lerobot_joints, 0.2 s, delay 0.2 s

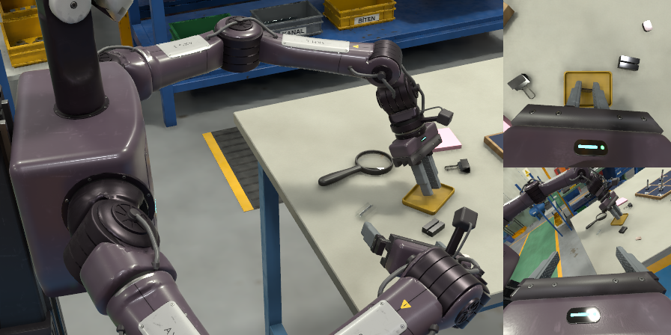R joints 54 65 -42 97 -64 46 -113, 505 -172 212, 4 94 -34, 91 -18 -37, 110. L joints 88 28 -97 51 -58 16 -117, 706 176 30, 28 -36 -89, -80 -60 -1, 21. Torso joints 684. Camera 127 -1025 990, 14 81 -57, 98 -20 -4
{"right_j1.pos": 54.0, "right_j2.pos": 65.3, "right_j3.pos": -41.6, "right_j4.pos": 96.8, "right_j5.pos": -63.8, "right_j6.pos": 46.2, "right_j7.pos": -112.6, "right_grip.pos": 100, "left_j1.pos": 87.7, "left_j2.pos": 28.2, "left_j3.pos": -96.7, "left_j4.pos": 50.5, "left_j5.pos": -58.1, "left_j6.pos": 16.2, "left_j7.pos": -116.5, "left_grip.pos": 19, "t1.pos": 683.8}

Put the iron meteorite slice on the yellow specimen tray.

{"right_j1.pos": 54.0, "right_j2.pos": 65.3, "right_j3.pos": -41.6, "right_j4.pos": 96.8, "right_j5.pos": -63.8, "right_j6.pos": 46.2, "right_j7.pos": -112.6, "right_grip.pos": 100, "left_j1.pos": 87.5, "left_j2.pos": 28.0, "left_j3.pos": -96.8, "left_j4.pos": 50.2, "left_j5.pos": -58.0, "left_j6.pos": 16.4, "left_j7.pos": -116.7, "left_grip.pos": 0, "t1.pos": 683.8}
